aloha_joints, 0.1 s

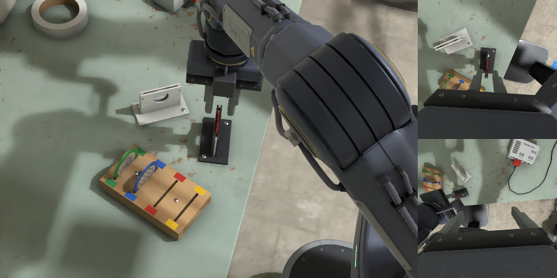R joints 13 14 25 87 -26 85 14, 442 -256 283, 0 0 -100, 0 -100 0, 110. L joints -29 53 16 83 -32 63 -20, 438 -95 102, 0 0 -100, -98 -18 0, 24. Torso joints 422. Camera 349 499 884, 9 -56 -83, -96 -26 7
[-0.514, 0.929, 0.279, 1.449, -0.555, 1.097, -0.349, 0.22, 0.232, 0.243, 0.433, 1.516, -0.446, 1.485, 0.250, 1.00, 0.422]

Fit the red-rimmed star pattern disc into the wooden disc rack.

[-0.512, 0.924, 0.279, 1.456, -0.554, 1.094, -0.349, 0.22, 0.232, 0.243, 0.433, 1.516, -0.446, 1.485, 0.250, 1.00, 0.422]
